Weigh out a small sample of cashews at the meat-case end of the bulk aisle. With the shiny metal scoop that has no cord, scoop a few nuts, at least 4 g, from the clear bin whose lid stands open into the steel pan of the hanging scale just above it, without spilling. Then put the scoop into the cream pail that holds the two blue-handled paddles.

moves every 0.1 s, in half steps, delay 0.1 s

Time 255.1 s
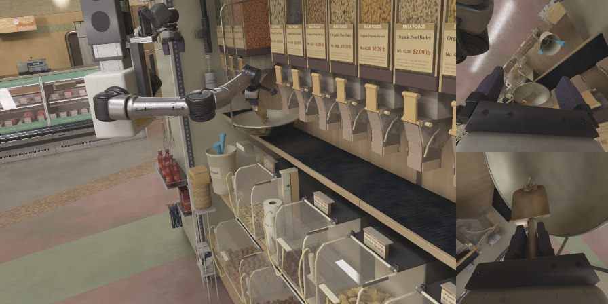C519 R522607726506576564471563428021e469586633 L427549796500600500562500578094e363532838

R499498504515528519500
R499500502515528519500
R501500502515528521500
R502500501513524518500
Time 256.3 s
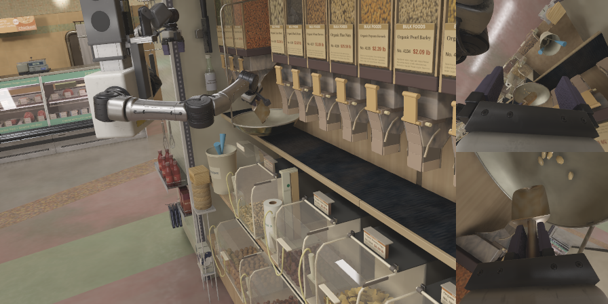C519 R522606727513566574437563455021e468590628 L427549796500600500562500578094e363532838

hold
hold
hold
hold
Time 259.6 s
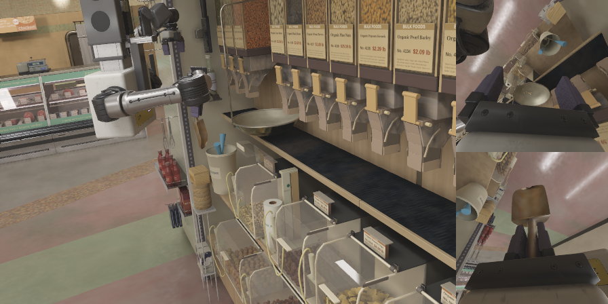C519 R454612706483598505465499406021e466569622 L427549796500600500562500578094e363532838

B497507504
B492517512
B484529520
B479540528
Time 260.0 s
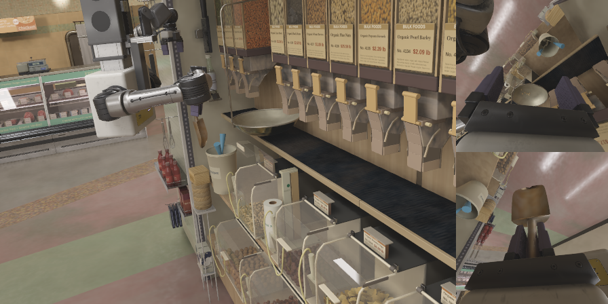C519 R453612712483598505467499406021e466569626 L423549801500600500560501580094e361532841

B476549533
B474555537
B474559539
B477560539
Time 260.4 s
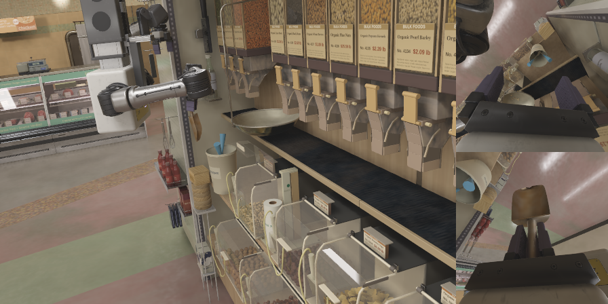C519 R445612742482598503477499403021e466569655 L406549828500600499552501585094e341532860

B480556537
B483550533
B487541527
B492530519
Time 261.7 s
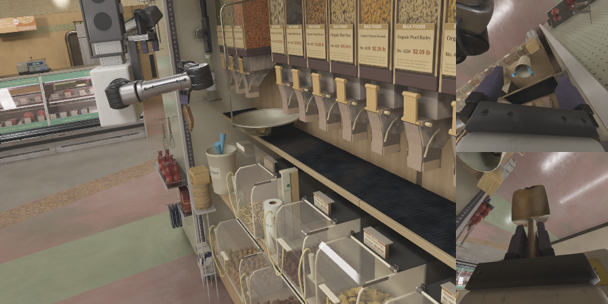C519 R433612782482598501490499401021e465569703 L383549861500600500541500591094e312532887

R552528557
R562532568
R566536573
R568536574
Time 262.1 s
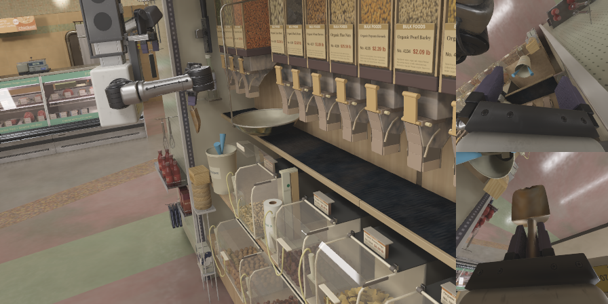C519 R443617792481598500490499401021e465573711 L383549862500600500541500591094e312532887

R568536574
R565538571501498498500
R560548565
R552560557
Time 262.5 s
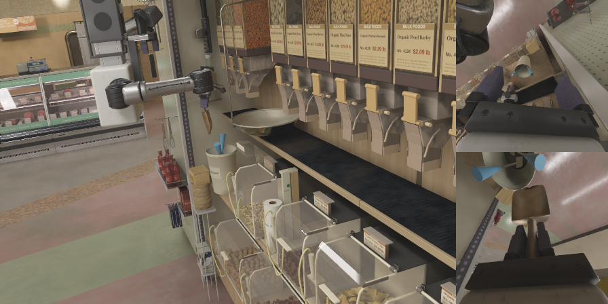C519 R457625807481598500491498400021e464578726 L383549862500600500541500591094e312532887

R538572542
R525582528
R513586512
R505588505
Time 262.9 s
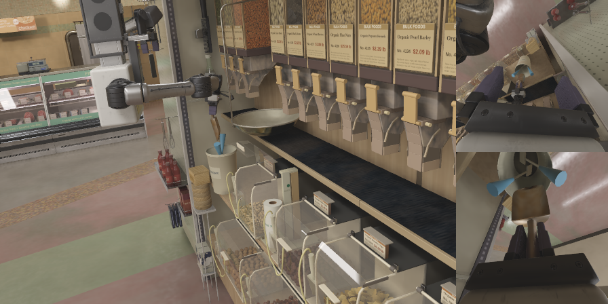C519 R465640817482598500491499400021e461586736 L383549862500600500541500591094e312532887

R502588501
R500588500
R500586500
R500586500
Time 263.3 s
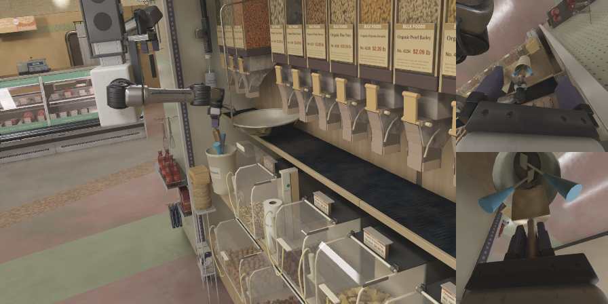C519 R466659817482598500491499400021e458597738 L383549862500600500541500591094e312532887

R500584500
R500582500
R500574500
R500564500
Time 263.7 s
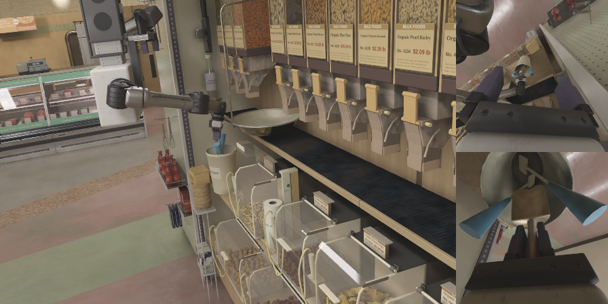C519 R466677817482598500491499400021e455607741 L383549862500600500541500591094e312532887

R500552500
R500544500
R502538499
R500536500
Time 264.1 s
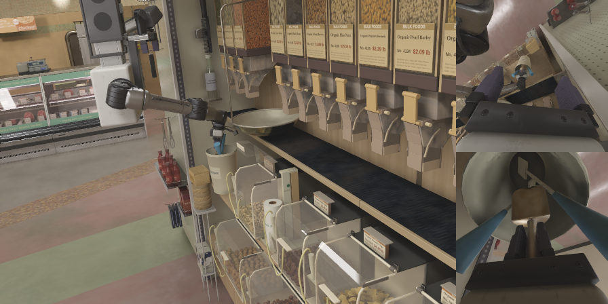C519 R466689817482598500491499400021e451614744 L383549862500600500541500591094e312532887

R500532500
R500524500
R500512500
R500504500
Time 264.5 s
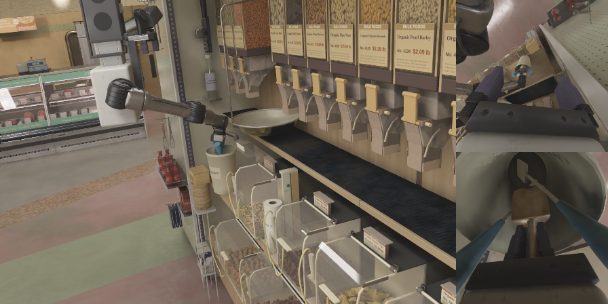C519 R466696817482598500491499400021e448618746 L383549862500600500541500591094e312532887

hold
hold
hold
R500500500500500500526
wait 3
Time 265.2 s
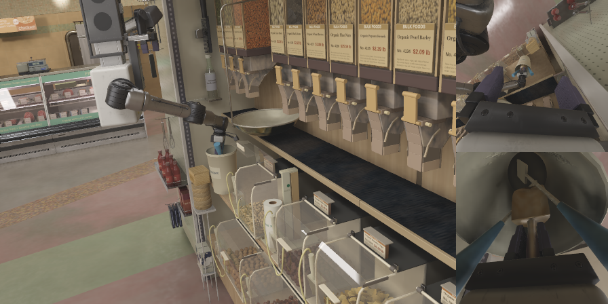C519 R466696817482598500491499400021e448619747 L383549862500600500541500591094e312532887

hold
hold
hold
hold
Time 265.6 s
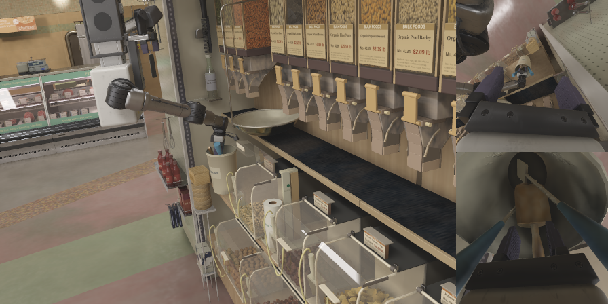C519 R466696817482598501491499400047e448618747 L383549862500600500541500591094e312532887

R500498500
R500488500
R500474500
R500452500
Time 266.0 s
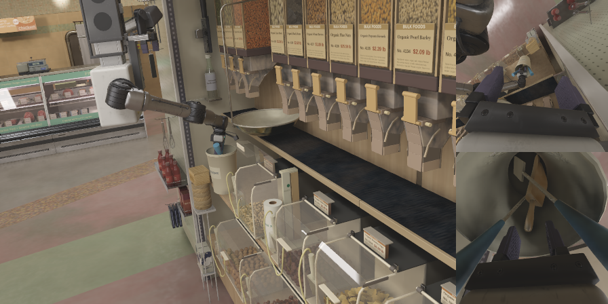C519 R466695817482598501491499400047e448618746 L383549862500600500541500591094e312532887

R500432500
R502410501
R500400500
R500400500
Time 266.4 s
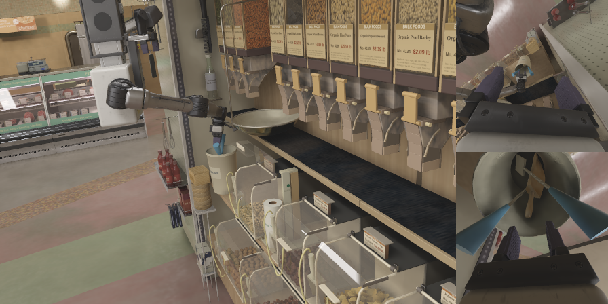C519 R466679817482598501491499400047e453610742 L383549862500600500540501591094e312532887

R500408500
R500430500
R500454500
R500480500
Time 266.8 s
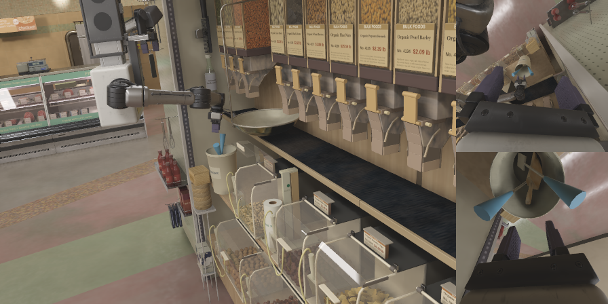C519 R466662817483598501491499400047e458599739 L383549862500600500541500591094e312532887

R500494500
hold
hold
hold
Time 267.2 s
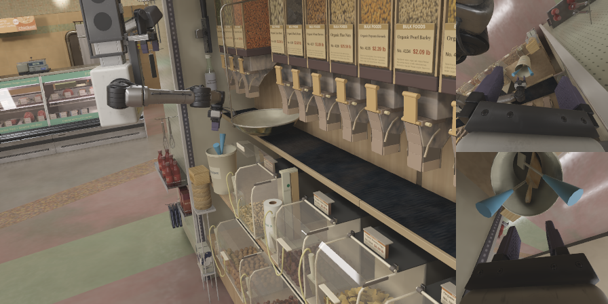C519 R466660817482598500491499400047e458598738 L383549862500600500541500591094e312532887

hold
hold
hold
hold
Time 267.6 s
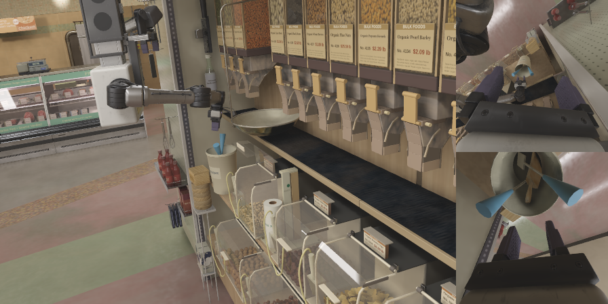C519 R466660817482598501491499400047e458598738 L383549862500600500541500591094e312532887

done
